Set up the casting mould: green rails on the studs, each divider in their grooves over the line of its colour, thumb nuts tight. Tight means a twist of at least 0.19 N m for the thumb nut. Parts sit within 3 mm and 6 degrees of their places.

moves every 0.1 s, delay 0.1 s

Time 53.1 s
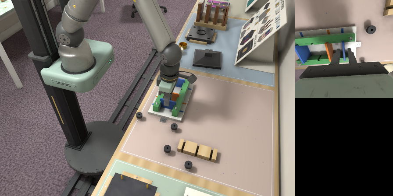C545 R519676425500600500466500406024e471553468

R501485494
R503485486500499500503
R504488476
R507492466500498500507
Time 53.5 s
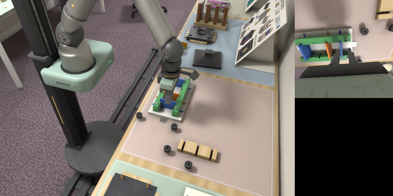C545 R520670421500600500467500406027e469552468

R509496456500498500500
R510498449500497500504
R512500445500497500500
R512500444500497500504
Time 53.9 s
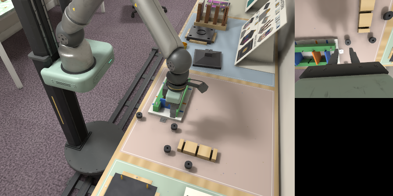C545 R524668401500600500471500404035e473558458

R512501443500497500500
R511501444500497499504
R511502446499497499500
R510504452499498500500
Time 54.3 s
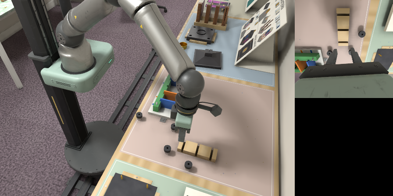C545 R530669373500600500476500403043e479574438

R508508460500498500500
R506512470500498499503
R504513481499499499500
R503511490
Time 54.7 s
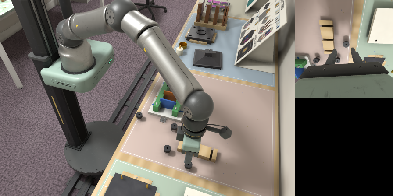C545 R533673360500600501478501402046e481585429

R502509496
R500507499
R500505500
hold
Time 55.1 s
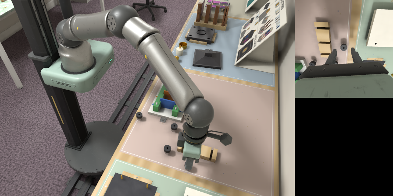C545 R533677358500600500478500402046e482590427

R500501500
hold
hold
R500503500
R500508500
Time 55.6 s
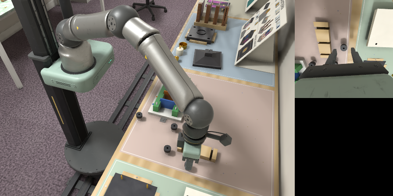C545 R533677358500600500478500402046e482590427

R500513500
R500516500
R500515500
R500511500500500500460
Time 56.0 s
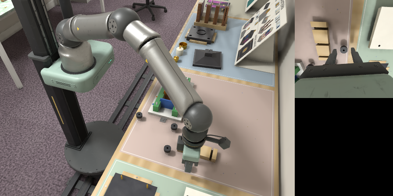C545 R533683358500600500478500402046e483593426

R500505500500500500460
R500501500500500500460
R500500500500500500490
R500499500500500500490
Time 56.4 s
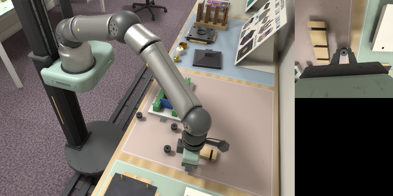C545 R533685358500600500478500402025e483593426

R500496500500500500490
R500492500
R500485500
R500479500e500491505
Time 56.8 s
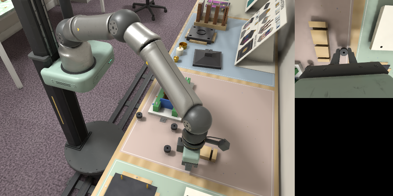C545 R533681358500600500478500402025e482591426

R500472501e499489507
R500469503500498500500
R501469509500493500500
R502474517500488500500
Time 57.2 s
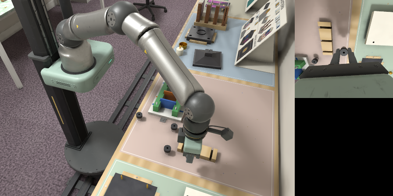C545 R533670359500600500481500402025e481587429

R503482528500481501500
R503488537500474501500
R505493547500468500500
R505497553501464500500
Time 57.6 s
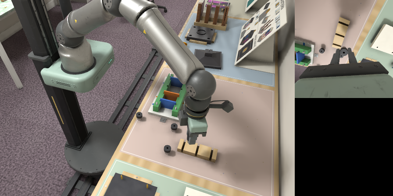C545 R535663373500600499514499401025e479576436

R506499555500462500500
R506500555500461500500
R505500556500461501500
R506500555500462501500
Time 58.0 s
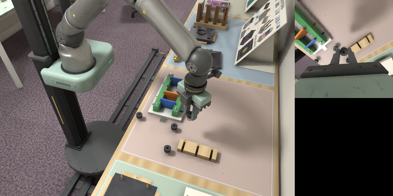C545 R537662397500600500567500425025e474564447

R506500555501462500500
R505500555501461500500
R505500555500461500500
R506499556500462500500e496490518
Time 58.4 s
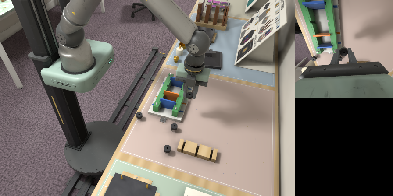C545 R539663422500600500597500476025e470557455

R506499556501462500500e497492517
R506500554500462500500
R505502550500465500500
R505503545501469500500
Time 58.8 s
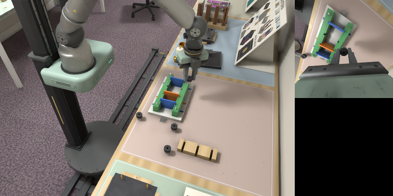C545 R542663449500600500592500540025e468553463

R504506535501476500500
R502508525500483500500
R502508515500490500500
R501508507500495500500
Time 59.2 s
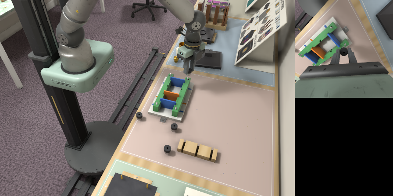C545 R543666461500600500577500564025e470554465

R500507502
R500505500
R500503500
R500503500
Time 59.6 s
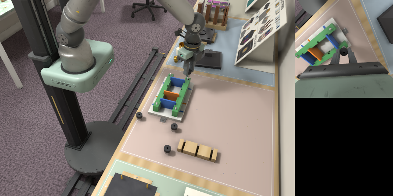C545 R543668462500600500576500565025e471554465

hold
hold
hold
R500501500
R500502499
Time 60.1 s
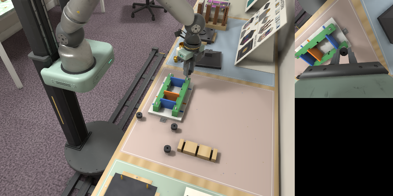C545 R543669462500600500576500565025e471555465

R500503499
R500504500
R500505500
R500505500
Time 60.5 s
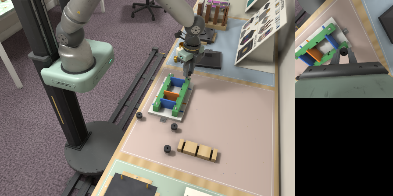C545 R543670461500600500576500565025e472555465

R500504500
R500504500
R500505500
R500505500
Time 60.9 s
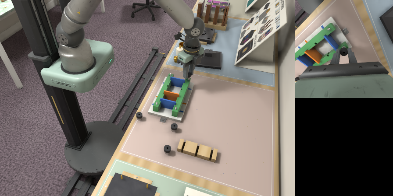C545 R543672461500600500576500565025e473556465

R500504500
R500500500
hold
hold
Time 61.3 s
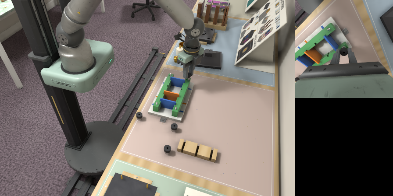C545 R543672461500600500576500565025e473556465

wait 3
R500500500500523500500
R500500500500546500500
R500500500500554500500
R500500501500554500500
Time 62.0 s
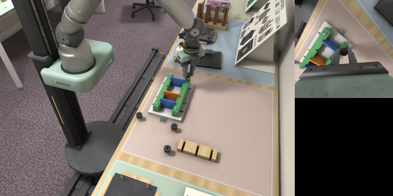C545 R543673461500600500597500525025e474556469

R500500501500555500500
R500500501500555500500
R500500501500554500500
R500500501500554500500e504501519
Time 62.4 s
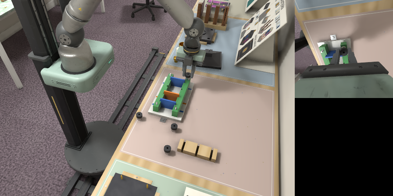C545 R543673461500600500584500445025e475556476

R500500501500555500500
R500500501500555500500
R501500501500554500500
R501500501500554500500
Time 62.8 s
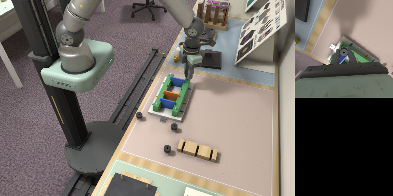C545 R543673461500600500515500401025e477556484

R501500501500555500500
R501500501500555500500
R501500501500554500500e505506520
R501500501500554500500
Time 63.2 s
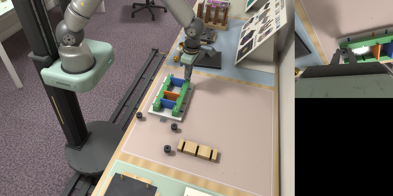C545 R543673461500600500445500416025e478557489

R501500501500554500500
R501500501500554500500
R501500500500555500500
R501500500500555500500
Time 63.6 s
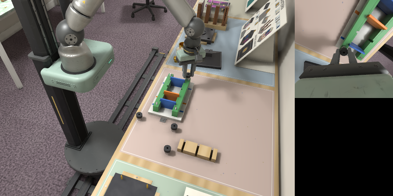C545 R543673461500600500400500494025e480561499

R501500500500555500500e506511522
R501500500500554500500
R501500500499548500500
R501500500500540500511
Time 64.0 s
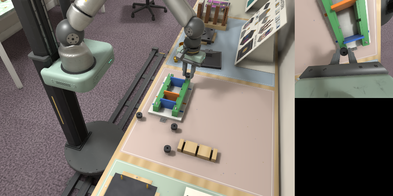C545 R543673461500600500428500569025e482565508

R501500500500524500500
hold
hold
R500501499500496500500
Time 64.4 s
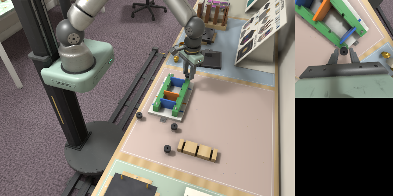C545 R543673462500600500451500587036e483567510

R500501500500477500500
R499500500500456500500
R499500500500447500500
R500500500500445500500
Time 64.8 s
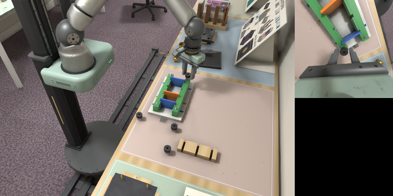C545 R543673461500600500418500558036e481563504

R501499500500445500500e496492483
R500499500500446500500
R500500500500446500500
R499500499500445500500
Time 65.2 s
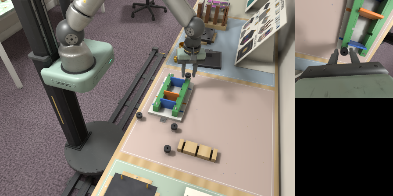C545 R543673462500600500401500488036e480560498

R500500500500445500500
R500500500500446500500
R500500500500446500500
R500500500500446500500e497497485
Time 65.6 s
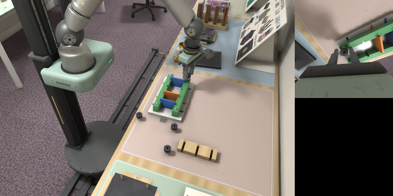C545 R543673461500600500451500413036e477557487

R500500500500445500500
R500500500500445500500
R500500500500446500500
R500500500500446500500
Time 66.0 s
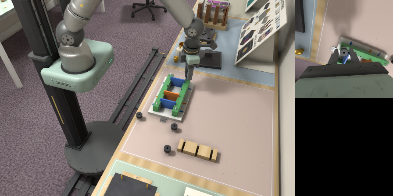C545 R543673461500600500522500403036e476556482

R500500500500446500500
R500500500500445500500
R500500500500445500500e498500487
R500499500500446500500
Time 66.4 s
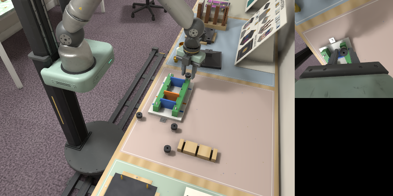C545 R543673462500600500587500451036e475556474

R500500501500446500500
R500500500500447500500
R500500500500451500500
R500500500500460500500
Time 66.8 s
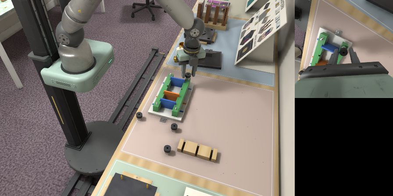C545 R543673462500600500592500540036e474556466

R500500500500477500500
R500500500500492500500
hold
R500501500500501500464
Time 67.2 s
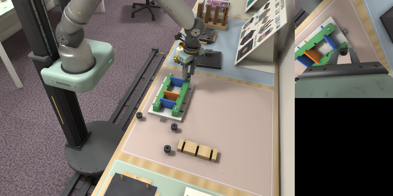C545 R543673462500600500576500565036e473556464

hold
R500500501500500500500
hold
hold
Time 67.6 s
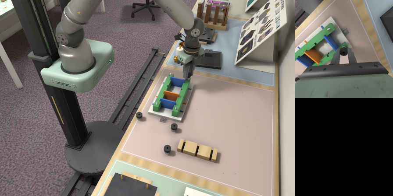C545 R543673461500600500576500565024e473556464

hold
R500500501500523500500
R500500501500546500500
R500500501500554500500
R500500501500555500500
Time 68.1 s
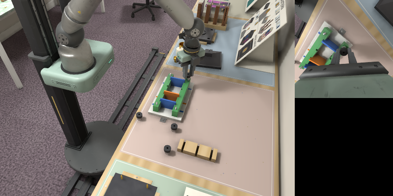C545 R543673461500600500593500536023e474556467

R500500501500555500500e504500519
R500500501500555500500
R501500501500555500500
R501500501500555500500
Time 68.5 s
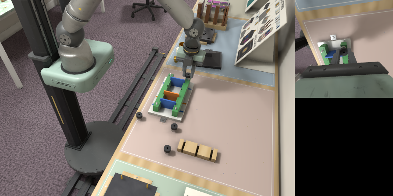C545 R543673461500600500589500454023e475556475

R501500501500554500500
R501500501500554500500
R501500501500555500500e504503520
R501500501500555500500
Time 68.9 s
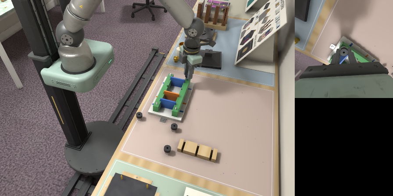C545 R543673461500600500526500403023e476556481

R501500501500555500500
R501500500500555500500
R501500500500554500500
R501500500500554500500
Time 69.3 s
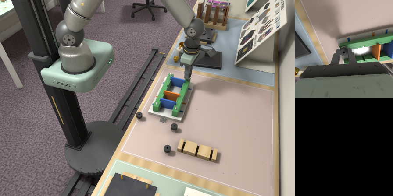C545 R543673462500600500445500416023e478558489

R501500500500555500500e505506521
R501500500500555500500
R501500500500555500500
R501500500500555500500
